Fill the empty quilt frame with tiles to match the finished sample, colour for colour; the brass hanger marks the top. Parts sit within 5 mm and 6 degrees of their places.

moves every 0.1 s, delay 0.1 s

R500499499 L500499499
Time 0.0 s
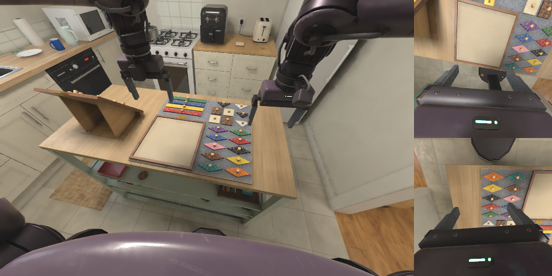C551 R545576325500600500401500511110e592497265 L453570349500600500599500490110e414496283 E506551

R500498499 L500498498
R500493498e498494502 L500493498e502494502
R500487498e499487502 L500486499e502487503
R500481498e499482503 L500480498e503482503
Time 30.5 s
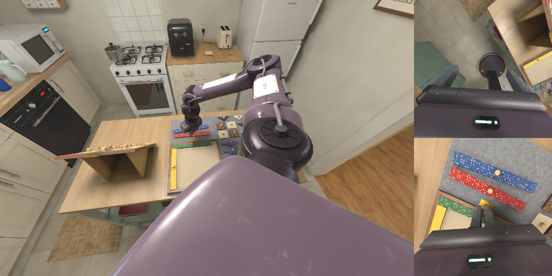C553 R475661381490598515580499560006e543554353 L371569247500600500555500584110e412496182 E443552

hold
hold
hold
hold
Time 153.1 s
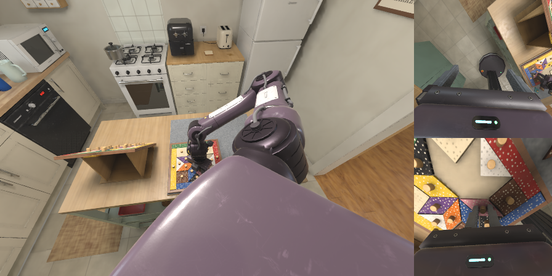C553 R489672327500600500585500447028e549564349 L371569247500600500555500584110e412495182 E443552

hold
R501500500
hold
hold
hold
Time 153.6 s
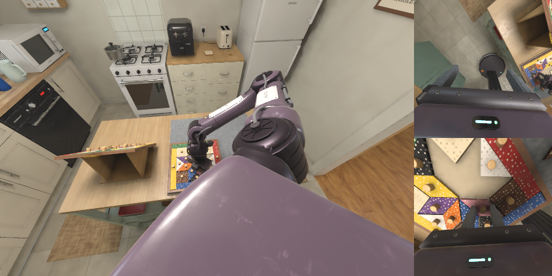C553 R489672328500600500585500447032e549564350 L371569247500600500555500584110e412495182 E443552

R500488499501498500500
R502479502501494499500
R511482516501490499500
R521488533502487499500
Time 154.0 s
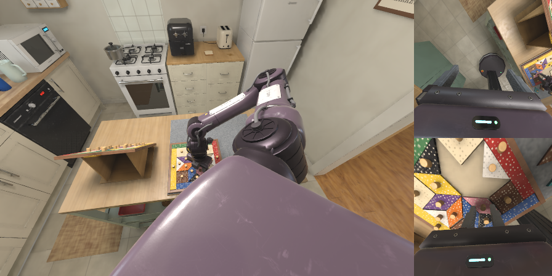C553 R490667329501600501588500453032e551563349 L371569247500600500555500584110e412495182 E443552

R531492544503485499500
R537493548503484499500
R541494547503484500500
R544495544503484500500
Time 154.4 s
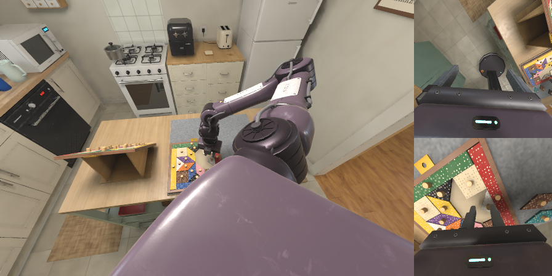C553 R504664349502600505597500474032e563553345 L371569247500600500555500584110e412495182 E443552

R547497539503484499500
R548499534503484500500e521483482
R551501530503483500500e519485482
R554502527504483500500e513483485
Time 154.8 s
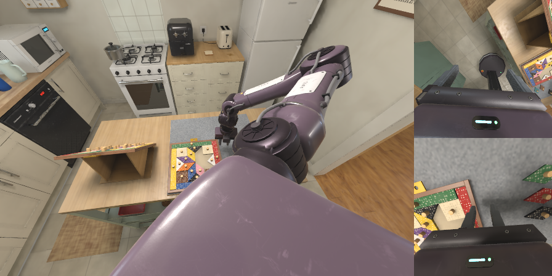C553 R525663366500600510600500498032e574543336 L371569247500600500555500584110e412495182 E443552

R558503522504484500500e509481487
R558504518503484501500e507486489
R552505513503485501500e505491492
R545506509503486501500
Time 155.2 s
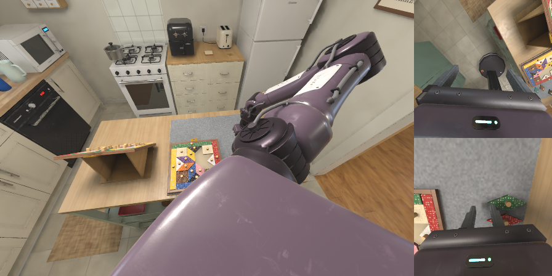C553 R550665376497599514597500523032e578536330 L371569247500600500555500584110e412495182 E443552

R535505504503489500500
R523504502502494500500
R511502500501497500500
R503500499
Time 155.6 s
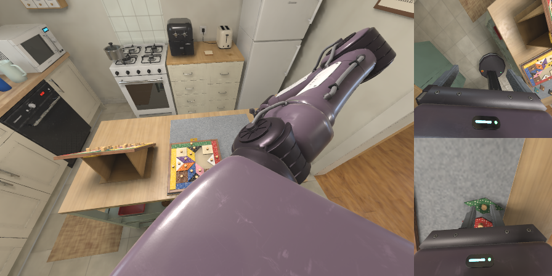C553 R563668378494599516593500536032e579534329 L371569247500600500555500584110e411495182 E443552

hold
hold
R500508498
R500516498500501500476
R500514499
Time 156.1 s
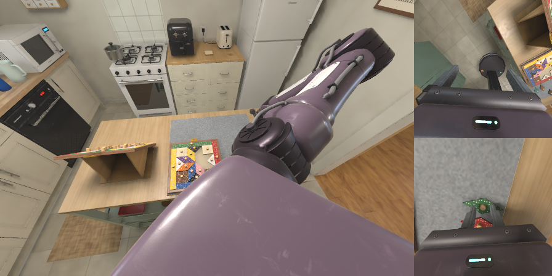C553 R563669378494599516593500537032e578535330 L371569247500600500555500584110e411495182 E443552

R500506499
R501501499
R501499498
hold
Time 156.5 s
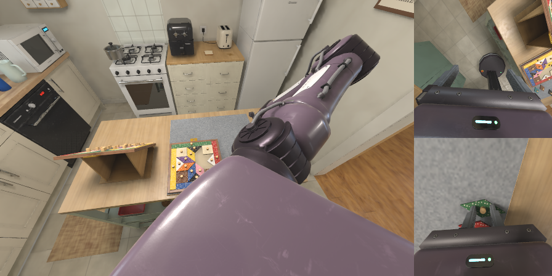C553 R564673378494599516593499536024e577537332 L371569247500600500555500584110e411495182 E443552

R500499498
hold
R500499499500500501495
hold
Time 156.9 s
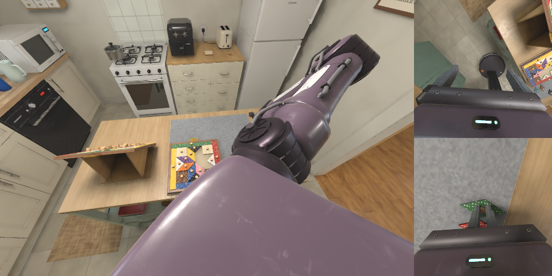C553 R563673378494599516593499536013e577537332 L371569247500600500555500584110e411495182 E443552

R500499499500500500500
hold
hold
R501483499
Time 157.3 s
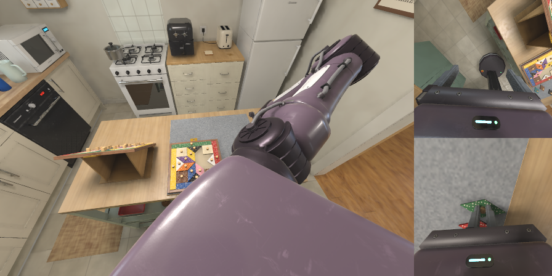C553 R563673378494599516593500536013e577537332 L371569247500600500555500584110e411495182 E443552

R498468498
R483472495500502500500
R466485491500505500500e504498495
R454492488500507500500
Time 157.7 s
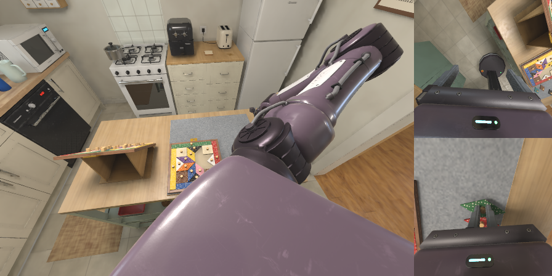C553 R560664378494598516594500535013e579531327 L371569247500600500555500584110e411495182 E443552

R447493485500507500500
R447494481500507500500
R450495478500508500500
R451497474500508500500
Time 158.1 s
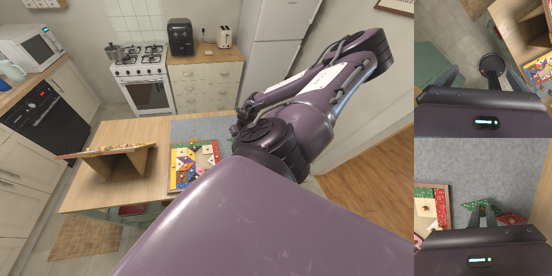C553 R538661371496598517597500525013e579534329 L371569247500600500555500584110e412495182 E443552

R453498470500508500500
R455500467500507500500
R457502464500507500500
R459504461500508500500
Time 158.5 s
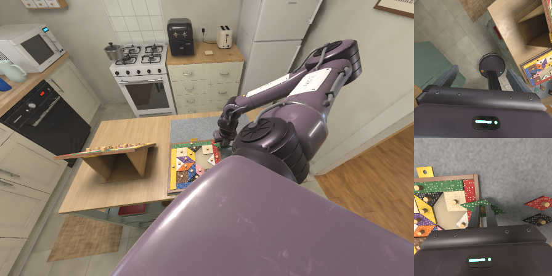C553 R517661359498598517599500513013e574541336 L371569247500600500555500584110e412495182 E443552

R462505460499508500500
R468505461499507500500
R475506466500506500500
R486512477
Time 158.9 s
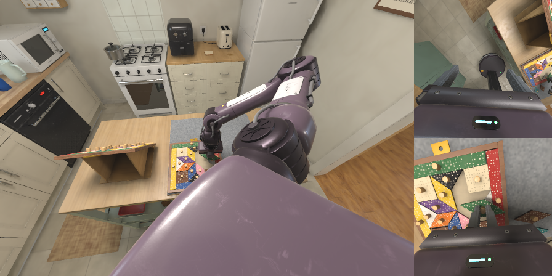C553 R500663343500599517600500501013e563553345 L371569247500600500555500584110e412495182 E443552

R494516489500502500500
R499511496
hold
hold
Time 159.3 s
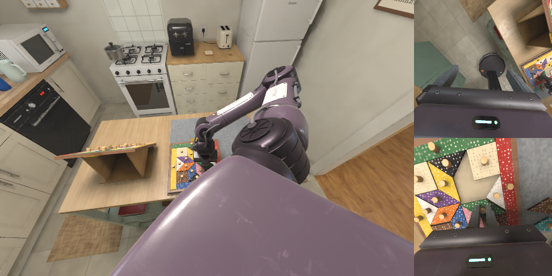C553 R496668337501599517600500497013e557560347 L371569247500600500555500584110e412495182 E443552

R500499498
hold
R500501499
R500503499
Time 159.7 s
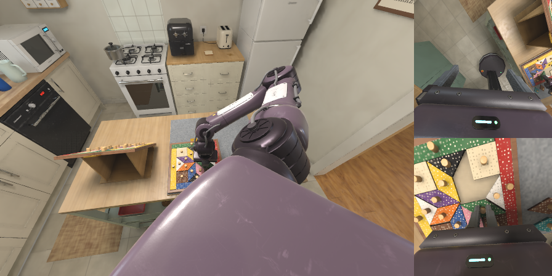C553 R496668337500599517600500497013e556560347 L371569247500600500555500584110e412495182 E443552

R500505499
R501506499
R501504498
R501502497
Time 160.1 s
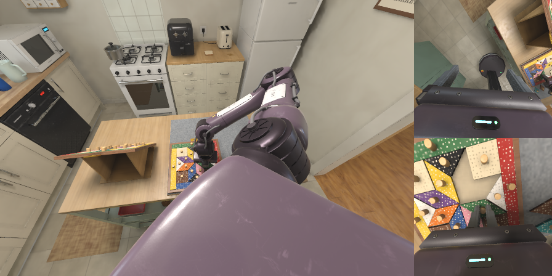C553 R496671337501599517600500497013e556561348 L371569247500600500555500584110e412495182 E443552

R501502497
R500501498501500500519
hold
hold
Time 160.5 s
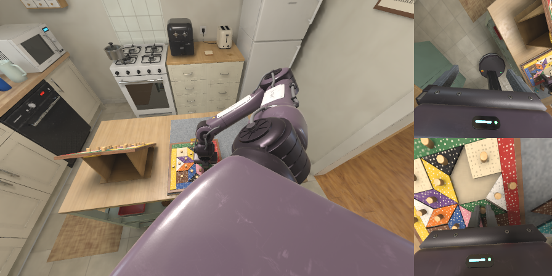C553 R496672336500598517600500497013e555562348 L371569247500600500555500584110e412495182 E443552

hold
hold
hold
hold
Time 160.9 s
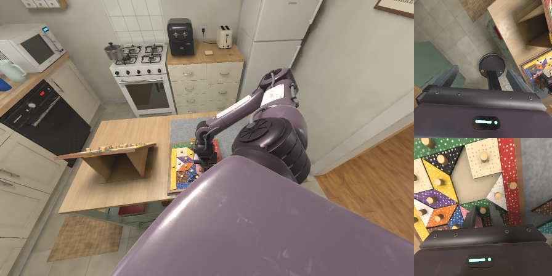C553 R496672336500598518600500497032e555562348 L371569247500600500555500584110e412495182 E443552

hold
R501489499
R503479501500501500500
R514481512500502500500
R527488525500502500500
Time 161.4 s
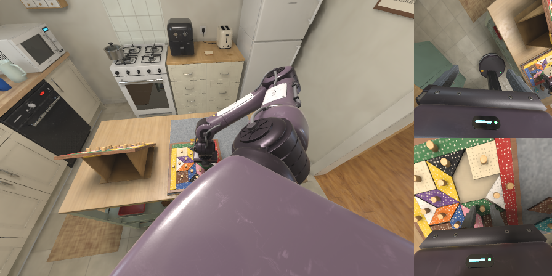C553 R497667337501598518600500497032e557559347 L371569247500600500555500584110e412495182 E443552

R539492533500502500500
R547493535500502500500e532470479
R551494533500503500500
R551496528500503501500
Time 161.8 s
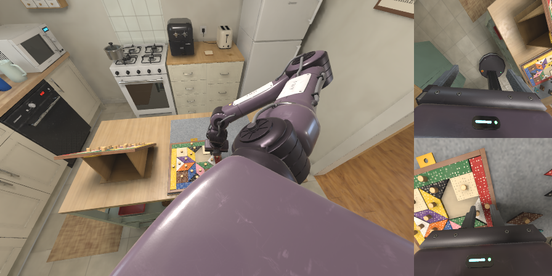C553 R513663350502598517600499494032e570546340 L371569247500600500555500584110e412495182 E443552

R554499523500502500500
R556501519500502500500
R557503514500503500500
R558505509501503500500e509488486
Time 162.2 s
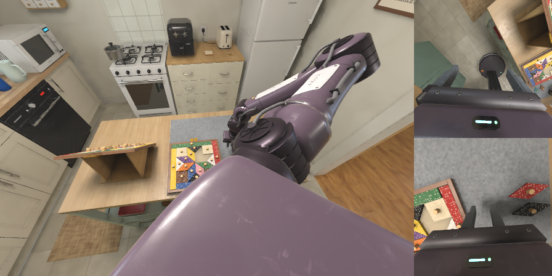C553 R536663361502599517599500490032e578535330 L371569247500600500555500584110e412495182 E443552

R554507504501502500500
R546507501500502500500
R534506499500502500500
R522505498
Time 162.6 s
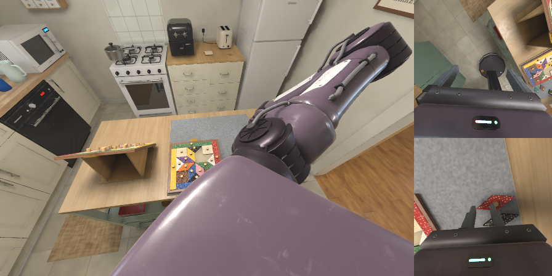C553 R559667364503599517599500486032e580531326 L371569247500600500555500584110e411496182 E443552

R511503498
hold
hold
hold
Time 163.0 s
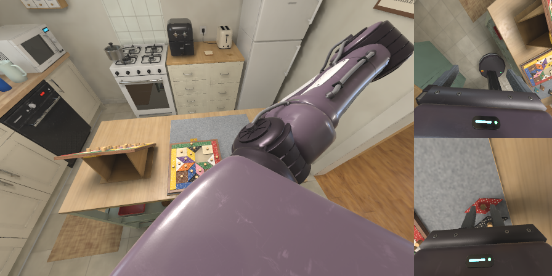C553 R565668364503599517599500485032e580530325 L371570247500600500555500584110e411496182 E443552

hold
hold
R500508499
R500515499500500500476
R500512499
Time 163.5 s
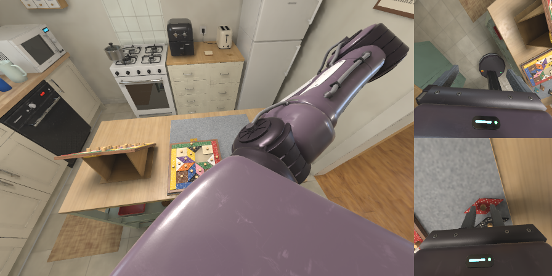C553 R565671364503599517599500485032e580532327 L371569247500600500555500584110e411496182 E443552

R500506499
hold
hold
R501499498
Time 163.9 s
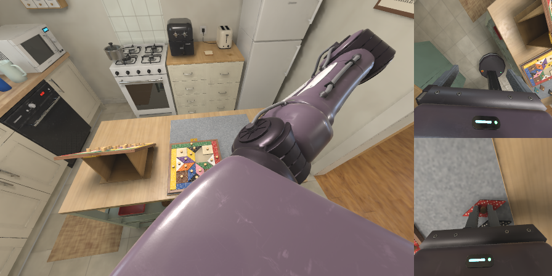C553 R565674364503599517599500485014e579534329 L371570247500600500555500584110e411496182 E443552

hold
hold
hold
R500483499
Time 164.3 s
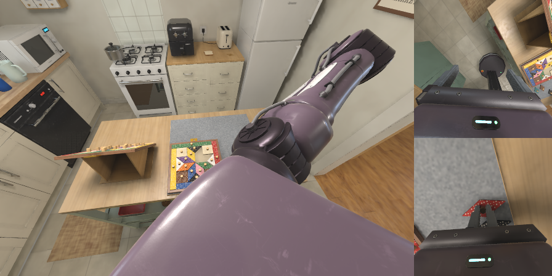C553 R565674364503599517599500485013e579534329 L371569247500600500555500584110e411496182 E443552

R497468498
R483472493500497500500e507486485
R466484489500494500500
R452490488500492500500
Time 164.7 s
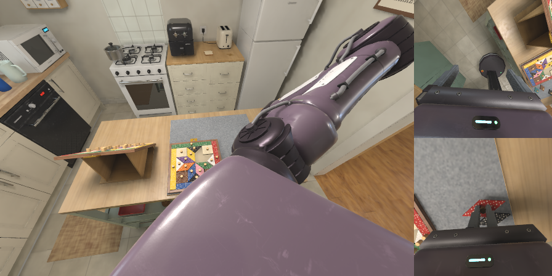C553 R560664363502599517599500488013e581528324 L371569247500600500555500584110e411496182 E443552

R445492487500491500500
R442495486500491500500
R442497485500491500500
R443498485500491500500
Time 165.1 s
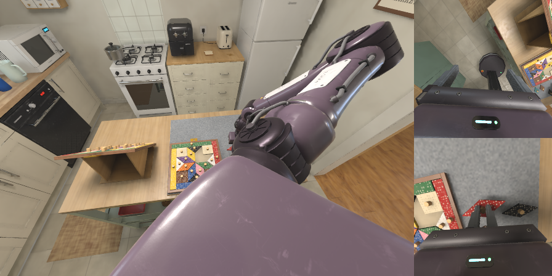C553 R536661357500599517600500502013e579531327 L371570247500600500555500584110e412496182 E443552

R443500485500491500500
R443503484500491500500
R443505485500491500500
R449505487500492501500
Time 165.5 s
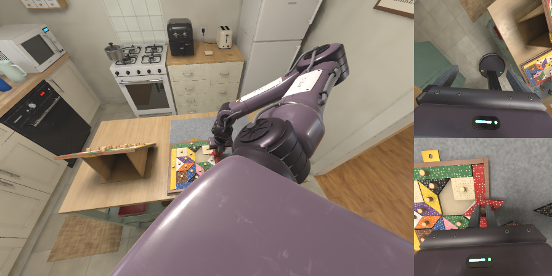C553 R510662351498599517599500516013e572543338 L371569247500600500555500584110e411496182 E443552

R459507489500494501500
R476512493500496500500
R490516495
R498511497
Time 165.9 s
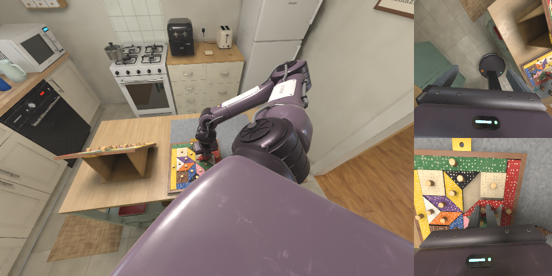C553 R495666348496599516597500524013e561555345 L371570247500600500555500584110e412495182 E443552

hold
hold
hold
R499501499500499500500
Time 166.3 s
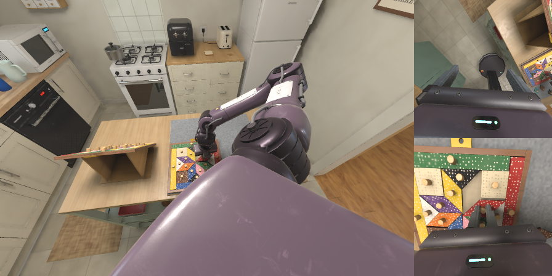C553 R495669348496599516597500524013e559557346 L371569247500600500555500584110e412495182 E443552

R499502499
R501504498
R501506499501500500500
R502506498
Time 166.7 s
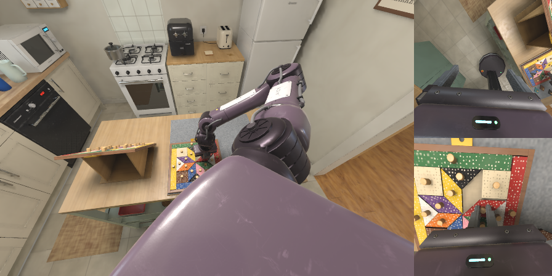C553 R495670347496599516597500525013e559558346 L371569247500600500555500584110e412495182 E443552

R503503498
R502501498
hold
hold
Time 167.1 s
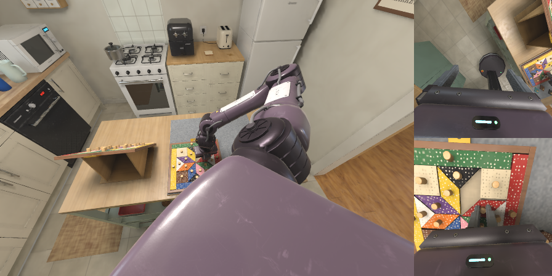C553 R495672347496598517597500525013e559558347 L371569247500600500555500584110e412495182 E443552

hold
R501499499500500500519
hold
hold
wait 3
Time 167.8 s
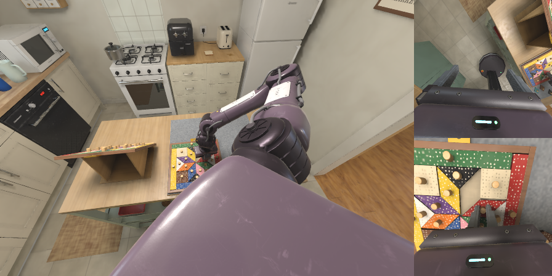C553 R495672347496599517597500525019e559558347 L371569247500600500555500584110e412495182 E443552

hold
hold
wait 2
R500488499499503500500
R503479498499506500500
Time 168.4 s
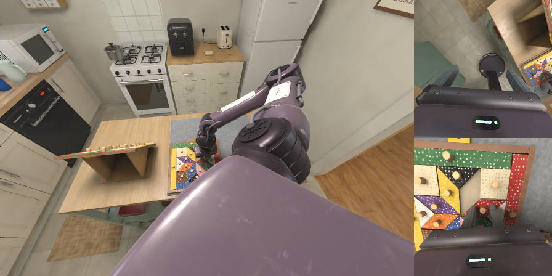C553 R495671347496599516597500524032e559558346 L371569247500600500555500584110e412495182 E443552

R517481494498509500500
R532487490497512499500
R543490486496515499500
R548493481496516500500e526473481
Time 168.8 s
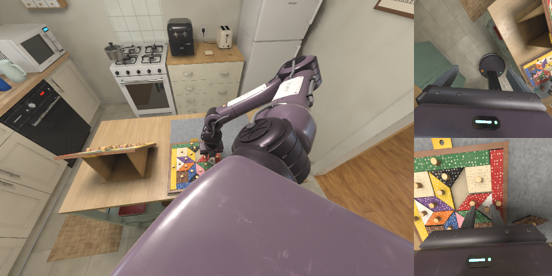C553 R505664345499599513600500508032e565551344 L371569247500600500555500584110e412495182 E443552

R548497476496515500500e524474479
R545500472496515501500e519474480
R543503469496515501500e514477482
R539505467496515501500e510480485
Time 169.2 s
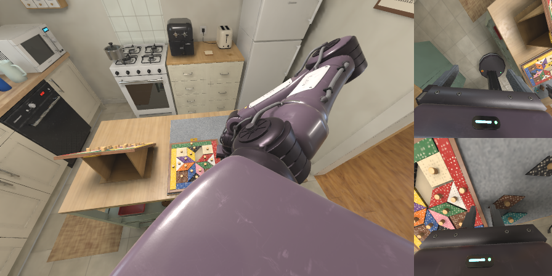C553 R525663334501600507599500484032e575539334 L371569247500600500555500584110e412496182 E443552

R534508467496515501500e504487491
R527509470496514501500e501493496
R519508477497510501500e500498499
R512506484499505500500e500501501
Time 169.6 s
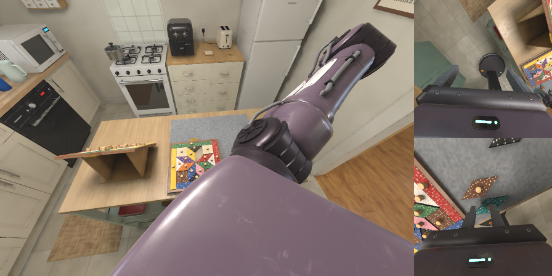C553 R539667321500600501593500463032e577532330 L371569247500600500555500584110e412495183 E443552

R506503491500502500500
hold
hold
hold
R501508499
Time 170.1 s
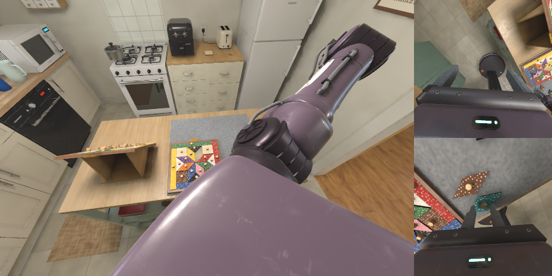C553 R541668318500600500592500460032e577532330 L371569247500600500555500584110e412496183 E443552

R501516499500500500476
R501513498
R501506499
R501502499
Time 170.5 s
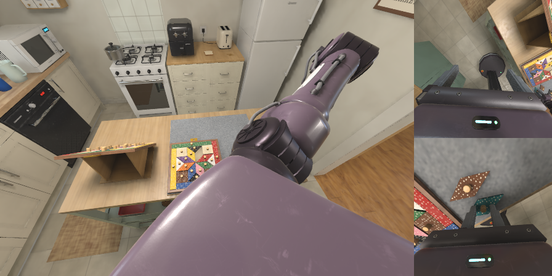C553 R541673318500600500592500460032e576536333 L371569247500600500555500584110e412495183 E443552

hold
hold
hold
hold
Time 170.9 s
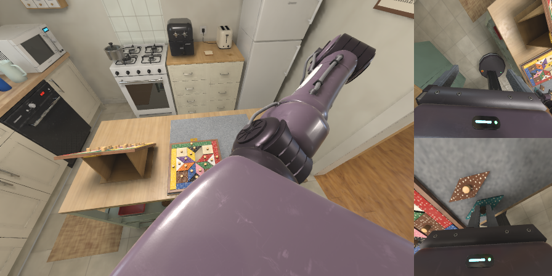C553 R541674318500600500592500460013e575537334 L371569247500600500555500584110e412496183 E443552

hold
R500483499
R498468501500499500500
R490472511500492500500
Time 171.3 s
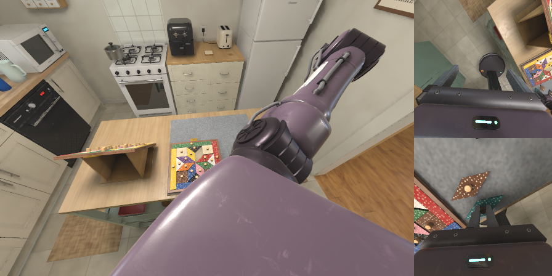C553 R541669318500600500592500460013e576534331 L371569247500600500555500584110e412495182 E443552

R480484524500483500500
R471490535500477500500
R464493539500474500500
R460495538500473500500e490526518
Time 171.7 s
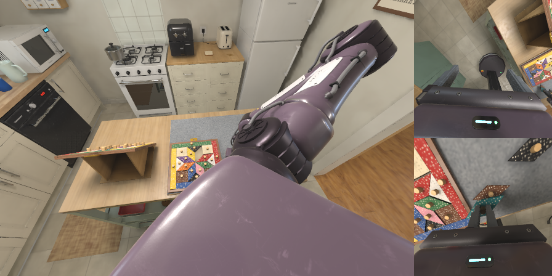C553 R531662331500600500599500487013e577531330 L371569247500600500555500584110e411496183 E443552

R459496534500473500500e486529520
R457498529501473500500e481531522
R454500524501473500500
R451502521501473500500
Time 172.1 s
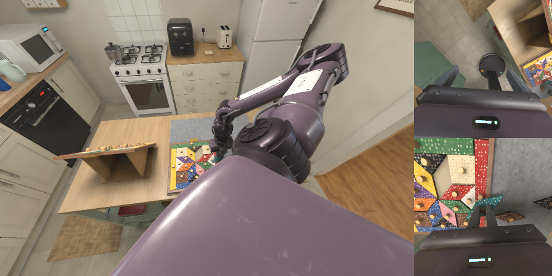C553 R512661345500600500596500529013e571542338 L371569247500600500555500584110e412495182 E443552

R450504518500473500500
R454506514500476500500
R462507509500480500500
R476512504501487501500
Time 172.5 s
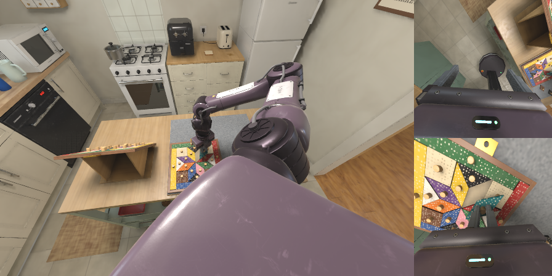C553 R491663353500600499578500563013e558557347 L371569247500600500555500584110e412495182 E443552

R490516501501494501500
R498511499
hold
hold
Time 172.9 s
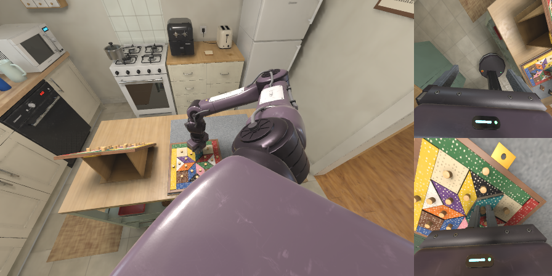C553 R486668354500600500572500570013e552563349 L371569247500600500555500584110e412495182 E443552

hold
R500501499
R500502499
R501504499
